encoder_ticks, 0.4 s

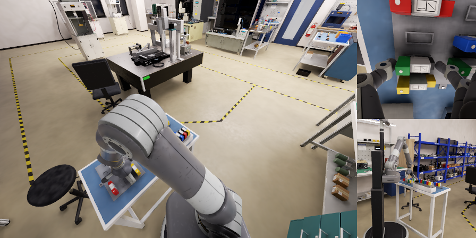R joints -60 32 -2 116 -8 34 10, 328 416 41, 4 3 -100, 78 62 5, 78, tips 0 -52 176, 30 123 158, 0 50 178, -30 125 157. Torso joints 794. Base. Camera 20 146 809, 69 -10 -72, -14 -99 0
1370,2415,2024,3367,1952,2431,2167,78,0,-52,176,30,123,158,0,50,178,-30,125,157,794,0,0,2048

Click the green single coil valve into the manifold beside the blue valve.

1371,2413,2024,3369,1952,2431,2167,55,0,-26,172,30,121,160,0,10,169,-30,121,160,794,0,0,2048
